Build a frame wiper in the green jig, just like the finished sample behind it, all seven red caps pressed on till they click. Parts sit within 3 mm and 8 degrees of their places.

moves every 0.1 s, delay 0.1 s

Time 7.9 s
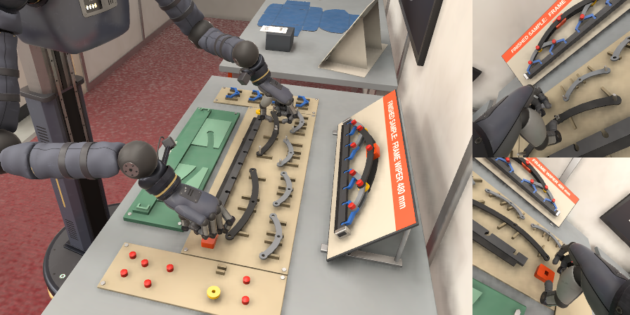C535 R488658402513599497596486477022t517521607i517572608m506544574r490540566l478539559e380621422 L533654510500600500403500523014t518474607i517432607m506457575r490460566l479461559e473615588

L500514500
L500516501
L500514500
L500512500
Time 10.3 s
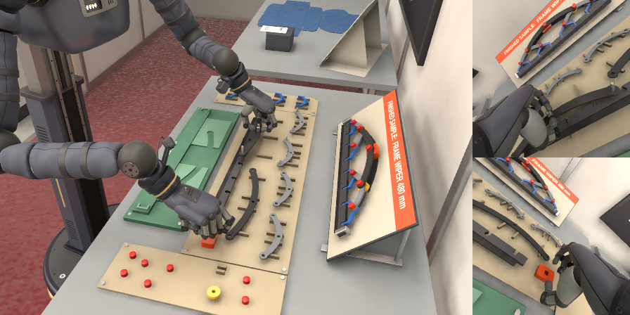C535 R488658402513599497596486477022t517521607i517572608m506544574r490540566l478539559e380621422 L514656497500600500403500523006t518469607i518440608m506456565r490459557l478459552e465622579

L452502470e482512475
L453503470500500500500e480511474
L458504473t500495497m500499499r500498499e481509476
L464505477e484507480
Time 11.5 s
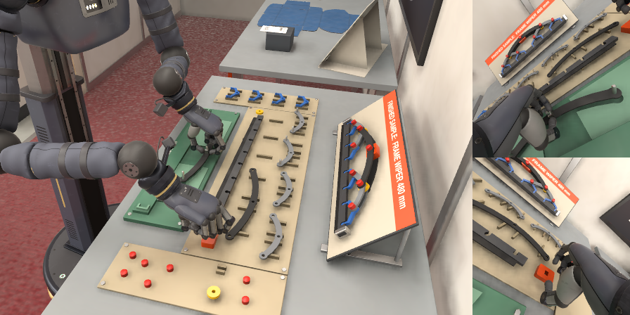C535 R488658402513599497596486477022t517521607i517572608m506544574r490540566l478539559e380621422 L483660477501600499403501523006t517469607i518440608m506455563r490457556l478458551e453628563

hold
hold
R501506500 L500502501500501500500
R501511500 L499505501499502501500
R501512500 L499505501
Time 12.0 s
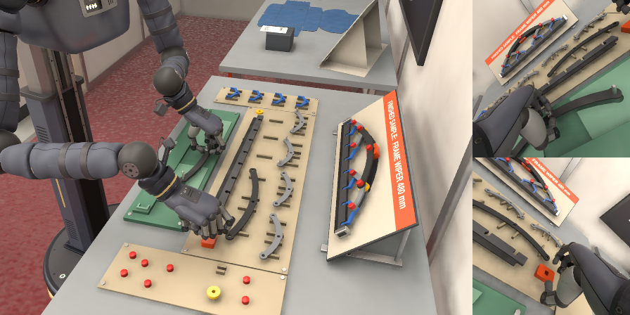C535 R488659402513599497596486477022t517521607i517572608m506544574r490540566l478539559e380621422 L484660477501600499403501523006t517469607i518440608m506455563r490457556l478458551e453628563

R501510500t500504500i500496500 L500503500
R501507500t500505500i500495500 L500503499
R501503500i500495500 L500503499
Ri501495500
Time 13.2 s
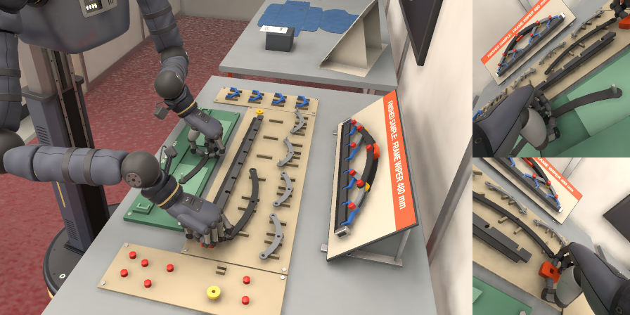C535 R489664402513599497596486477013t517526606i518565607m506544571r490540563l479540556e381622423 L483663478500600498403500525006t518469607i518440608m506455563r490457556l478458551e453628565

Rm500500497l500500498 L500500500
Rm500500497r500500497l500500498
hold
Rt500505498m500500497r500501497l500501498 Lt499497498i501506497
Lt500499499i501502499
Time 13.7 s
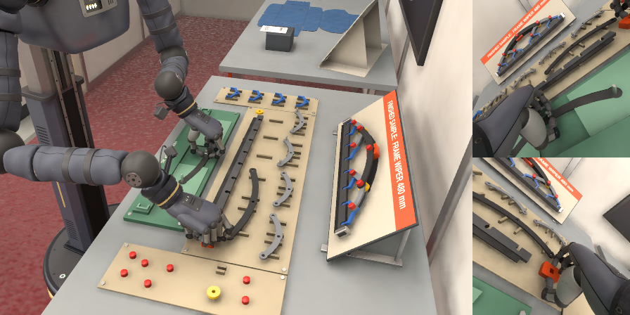C535 R489664402513599497596486477013t517527607i518566607m506544566r490540559l479540554e381622423 L483663478500600498403500525006t518469607i518440608m506455563r490457556l478458551e453628565

Rm500500497r500501498l500501498 L500499500t500501500i500499500
Lt500503500i500498500
R500500500 L500496499t500504501i499496500
R499494500m500501499r500501499l500501499 L500485500t500504500i499493500m500501504r500501502l500501502
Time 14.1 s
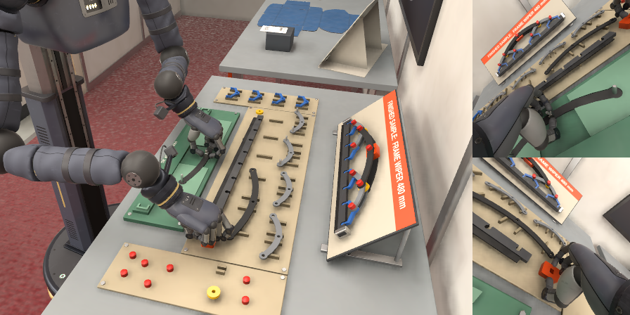C535 R489664402513599497596486477013t517527607i518565607m506544563r490541557l478541552e381622423 L483663478500600498403500525009t518470607i518439608m506455563r490457556l478458551e453628565

R499487503 L502473503t500502499i499495499m500501506r500502506l500501503
R498480516 L509469519r500501504l501503504
R496478533r499501499 L517471537m500500506r500503504l501501505e515494528
R496481548 L522478549m500500505r500502504e515491542
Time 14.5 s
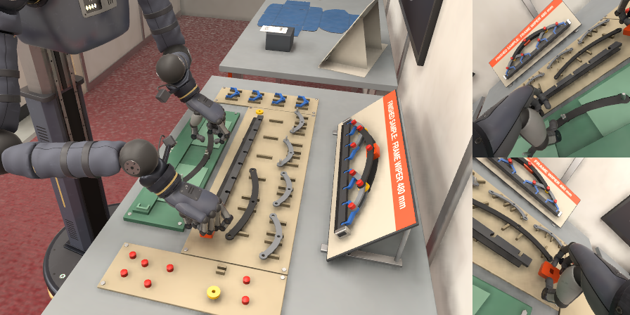C535 R488658406514599497596486477013t517527607i518565607m506545563r490542556l478542551e380622423 L486652483500600498403500525014t518473606i517433608m506456568r490459561l478461555e454628566

R496486557 L525485554m500501505e512488549
R496491559 L525491555501499500500l500500502e508484553
R495494559500501501500 L525493555r500500502e506479555
R495496559 L525495555e504474557
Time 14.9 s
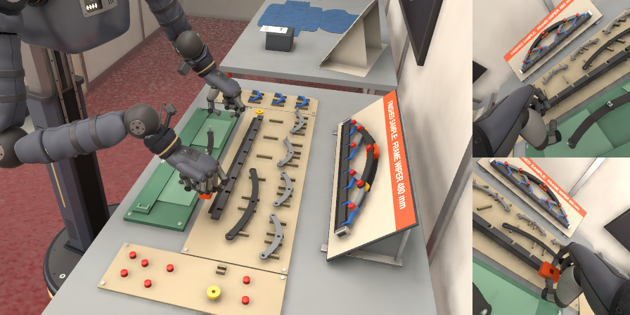C535 R486652434513599497596487477013t517527607i518565607m506545563r489543556l478542551e378628438 L498645509500600499403500524013t518473606i517433608m506457574r490461565l478461559e460620593

R496497560e502508530 L526497556r500499501
R497498560e503504517 L526498557501499500500r500499501
R497500558e507501503 L526499555
R497503552500501500500e510500500 L524501549
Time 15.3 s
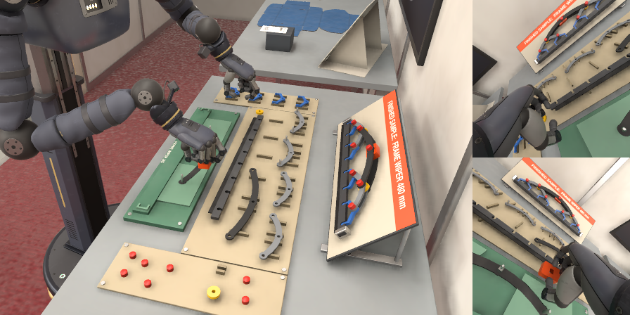C535 R484651460513599497596487476013t517527607i518565607m506545563r489543556l478542551e380630447 L509644534500600499403500523013t518473606i517433608m506457574r490460566l478461559e460604617

R498505545e512500499 L520504543
R499506533e512499495 L515506532
R499507520e510498493 L510507520
R500505509e506499495 L504504509
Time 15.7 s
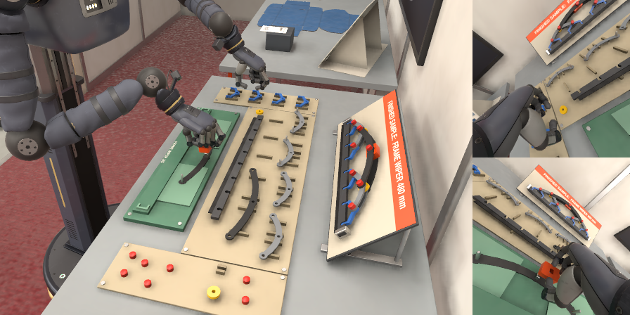C535 R483653475513599496596487475013t517527607i518565607m506545563r489543556l478542551e384630445 L515647549500600499403500523013t518473606i517433608m506457574r490460566l478461559e459591629

L501501503
hold
hold
hold
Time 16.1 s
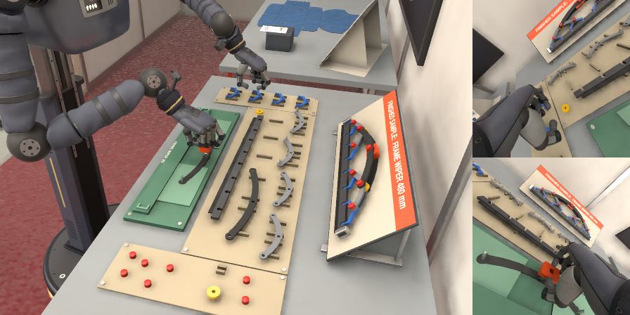C535 R483654476513599497596487475013t517527607i518565607m506545563r489543556l478542551e385630445 L516647550500600500403500523013t518473606i517433608m506457574r490460566l478461559e459590630

R500501500501500503500
R500503500502501505500
R500505500502501503500
R500507500
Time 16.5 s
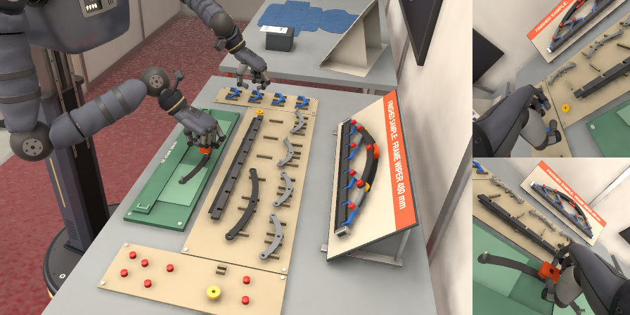C535 R483655476508600499596492474013t517527607i518565607m506545563r489543556l478542551e386630446 L516647550500600500403500523013t518473606i517433608m506457574r490460566l478461559e459590629

R499510499
R499512499
R500511500
R500509500
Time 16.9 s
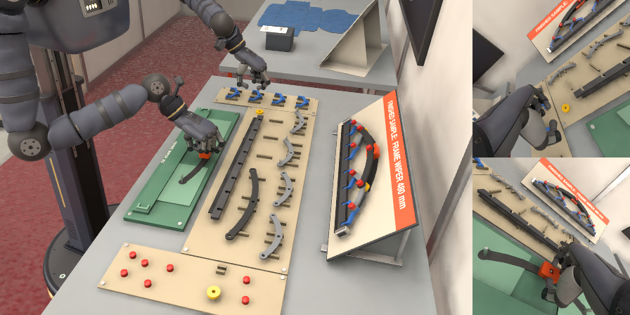C535 R483659476508600499596492474013t517527607i518565607m506545563r489543556l478542551e385630446 L516647550500600500403500523013t518473606i517433608m506457574r490460566l478461559e459590629

R500505500
hold
hold
R500499500t500504498i500495499
Rt500502499i500498500
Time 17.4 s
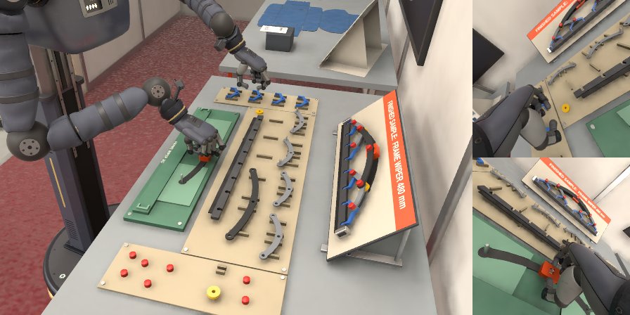C535 R483661476508600499596492474013t517527607i518565607m506545563r489543556l478542551e384630446 L516647550500600500403500523013t518473606i517433608m506457574r490460566l478461559e459590629

R500498500t500499500i500501500
R500496500t500497500i500502499
R499487500t500496500i500503499
R502478501t500501500i500499500
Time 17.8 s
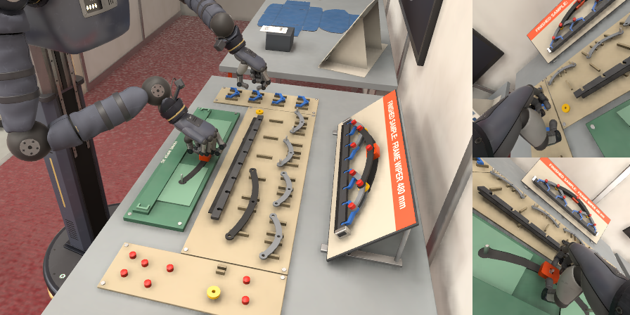C535 R483660476508600499596492474015t517525607i517567608m506545563r489543556l478542551e385630446 L516647550500600500403500523013t518473606i517433608m506457574r490460566l478461559e459590629

R520479502500500501500m500499504r500498502l500499501e528497501
R539484503500499502500i500499500m500498507r500498506l501497503e549492494
R551491504500499503500t500502499m500499509r500500505l501498506e556489497
R555496503r500500504l501499504e554487507
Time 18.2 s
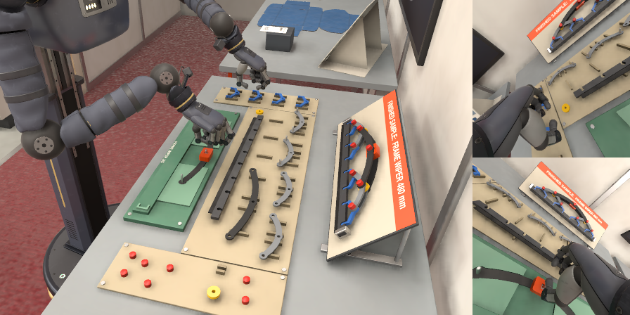C535 R491652477507600499597493475014t517526607i517566608m506543566r490541558l478541552e396629445 L515647550500600500403500523013t518473606i517433608m506457574r490460566l478461559e459590629

R555499504501499502500m500501504l500500502
R555500505501499502500m500500503r500500502l500500502
R555502505501499502500m500500502r500500502e551473503
R554504505e553465494
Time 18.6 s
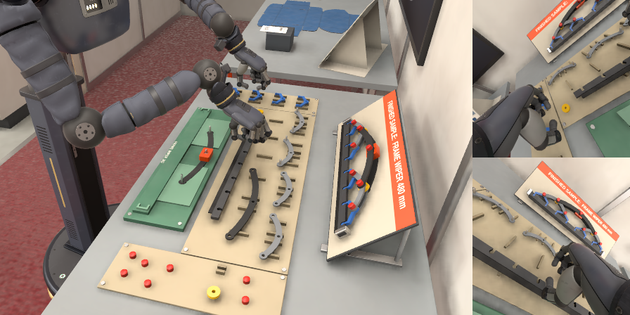C535 R518651480502600500597498476013t517527606i517567607m506543574r490541563l478540557e425618450 L515647550500600500403500523013t518473606i517433608m506457574r490460566l478461559e459590629

R549506502500500501500r500500502l501500502e547463496
R540507502501500501500e539466502
R528507502501499500500e527474503
R517507501r500499501e518483503
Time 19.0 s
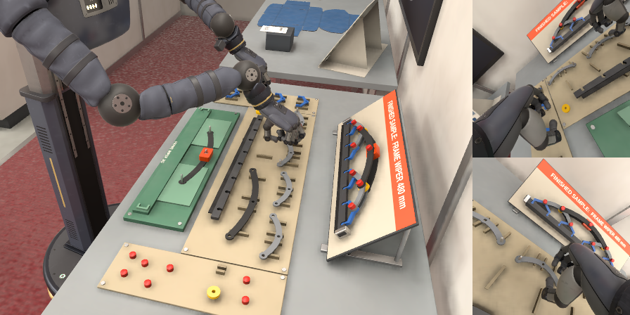C535 R536654481500600500597500477013t517527606i517567607m506543574r490541565l479539559e440606450 L516647549500600500403500523013t518473606i517433608m506457574r490460566l478461559e459590629

R508505500e508492501
hold
R500501499500500500500
hold
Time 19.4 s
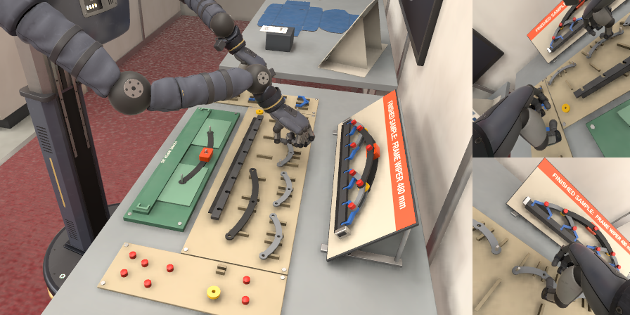C535 R541656481500600500597500477013t517527606i517567607m506543574r490540566l479539559e444601450 L516647550500600500403500523013t518473606i517433608m506457574r490460566l478461559e459590629

hold
R500507500e501498499
R500514500e503497498
R500515499e503497499
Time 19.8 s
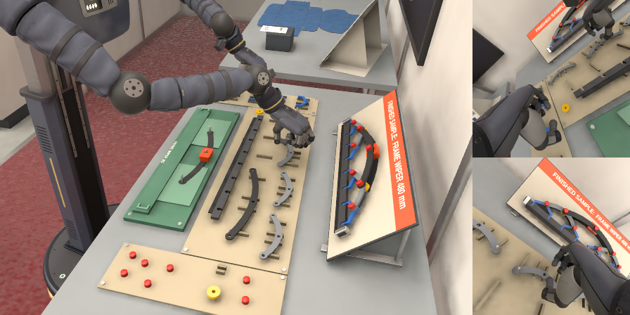C535 R541657481500600500597500478013t517527606i517567607m506543574r490540566l479539559e445601450 L516647550500600500403500523013t518473606i517433608m506457574r490460566l478461559e459590629

R499513500t500504500i500496500e502498500
R500508500t500505500e502497500
R500504500i500495500e502497499
Ri500495500
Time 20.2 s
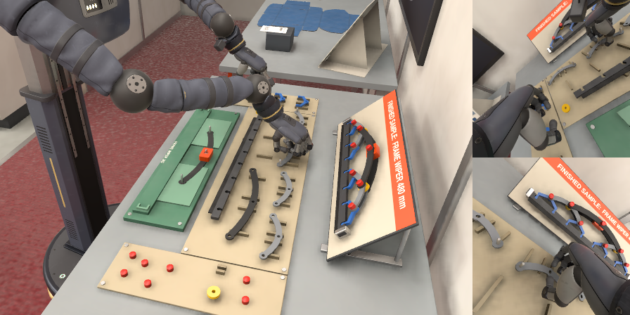C535 R541663481500600500597500477009t517530606i518564608m506543574r490540566l479539559e446600450 L516647550500600500403500523013t518473606i517433608m506457574r490460566l478461559e459590629

Ri500495500
Rt500501500i500495500
Rt500502500i500499500
Rt500500499i500498499
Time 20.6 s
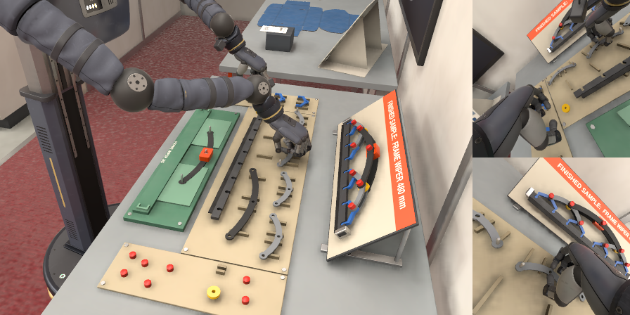C535 R541663481500600500597500477004t517532606i518560608m506543574r490540566l479539559e446599450 L516647550500600500403500523013t518473606i517433608m506457574r490460566l478461559e459590629

Rt501502498i501497498m500500498r500500498l500500499
Rm500500497r500500497l500500497
Rt501504499i501496499m500500497
R500499500i500495498m500500497r500500497
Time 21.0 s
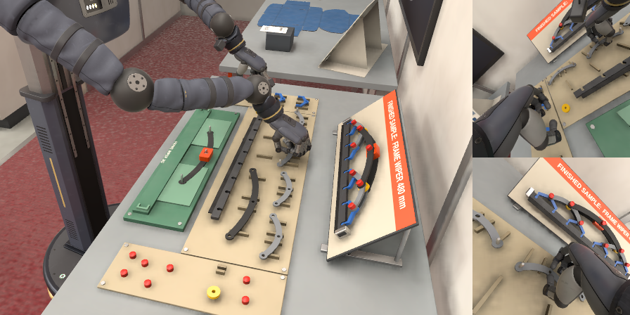C535 R541663481500600500597500477004t518533606i519559607m506543572r490540564l478540558e446599450 L516647550500600500403500523013t518473606i517433608m506457574r490460566l478461559e459590629

R500494500t500504498m500500497r500500497l501501498e502496495
R498488499t500506497i501493497m500500497l501501498e503492486
R484481492500501500500t500507497m500500497r500501497l501501498e496492466
R467478485e484498452
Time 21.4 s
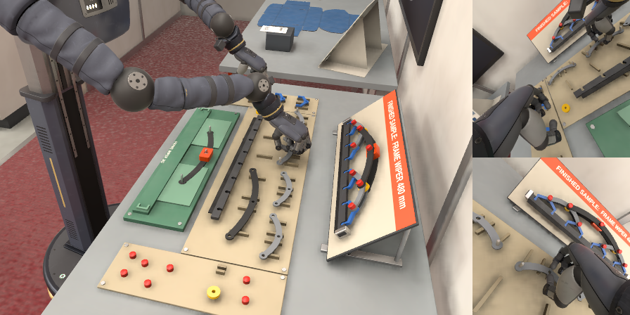C535 R540660481500600500597500477003t518533607i518559608m506543569r490540561l479540555e447598447 L516647550500600500403500523013t518473606i517433608m506457574r490460566l478461559e459590629

R452483478m500500497r500501497l500500498e472505447
R445489476e463511451
R443493475e457513457
R443496475m500501498r500501498l500501498e455510460
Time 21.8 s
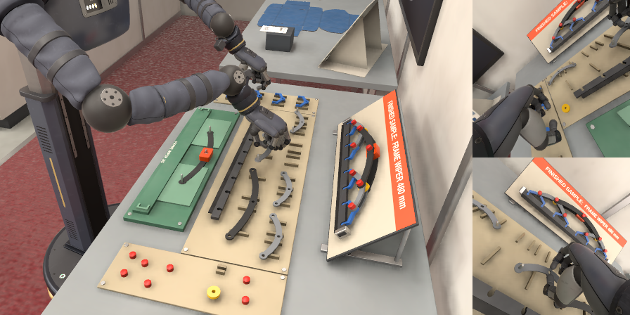C535 R522653473501600500597499477003t517533607i518559608m506543565r490541558l479541553e436600426 L516647549500600500403500523013t518473606i517433608m506457574r490460566l478461559e459590629

R442498474e454504462
R442499474e453500464
R442500474e451497467
R443502475e450494470
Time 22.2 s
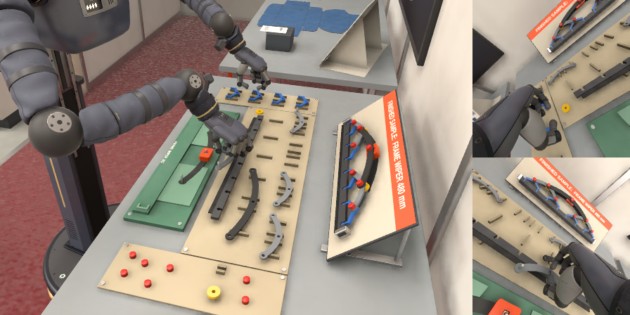C535 R497652461501600500597499477004t517533607i518559608m506544563r490542556l478542551e416602409 L516647550500600499403500523013t518473606i517433608m506457574r490460566l478461559e459590629

R448504477e452491475
R455506480e457490480 L500500500
R467507485500501500500e468491487
R479507490
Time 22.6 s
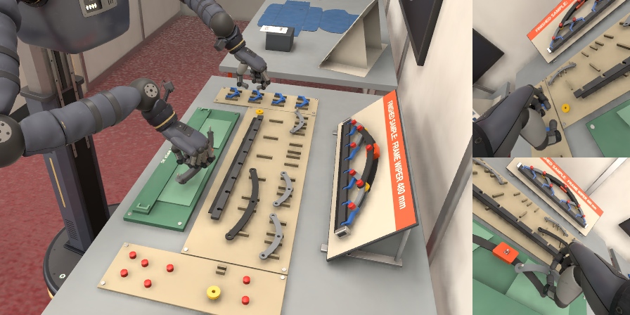C535 R473654450500600500597500476004t517533607i518559608m506544563r490542556l478542551e392598396 L515647549500600500403500523013t518473606i517433608m506457574r490460566l478461559e459590629

R490505496
hold
R500500500500500501500
hold
